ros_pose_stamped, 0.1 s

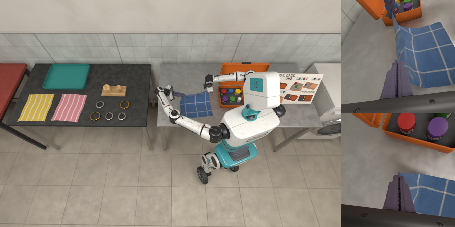R 538 -7 127, 18 -25 -95, -95 19 -24, 2. L 585 241 129, -2 -80 -60, -95 19 -23, 2. Base. Camera -288 673 1530, 45 -17 -87, -36 -93 -1
right_pose: {position: {x: 0.5382, y: -0.0074, z: 0.1267}, orientation: {x: 0.617, y: -0.771, z: 0.157, w: 0.006}}
right_gripper: {position: 0.0018}
left_pose: {position: {x: 0.5854, y: 0.2411, z: 0.1290}, orientation: {x: 0.526, y: -0.722, z: 0.358, w: 0.272}}
left_gripper: {position: 0.0022}
base: {forward: 0.0000, left: 0.0000, turn_left: 0.000}

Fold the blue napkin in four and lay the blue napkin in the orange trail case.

right_pose: {position: {x: 0.5400, y: -0.0078, z: 0.1247}, orientation: {x: 0.619, y: -0.769, z: 0.160, w: 0.002}}
right_gripper: {position: 0.0024}
left_pose: {position: {x: 0.5882, y: 0.2405, z: 0.1270}, orientation: {x: 0.527, y: -0.723, z: 0.360, w: 0.265}}
left_gripper: {position: 0.0044}
